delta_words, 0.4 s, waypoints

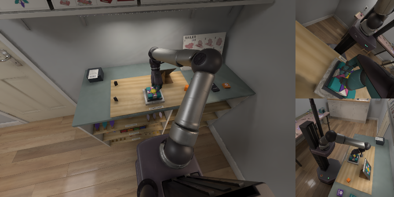R 74 566 503, -4 100 6, 21 7 -98, 4, tips 15 36 124, 24 54 125, 7 56 126, -10 43 56, -22 42 51. Base. Head -12 54. Camera 1487, 0 81 58, 100 0 0

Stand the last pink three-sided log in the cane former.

R down 7 away 2 tipnear 2 close 4t501512496i498494498m499493497r500500500l501500500 B500500500
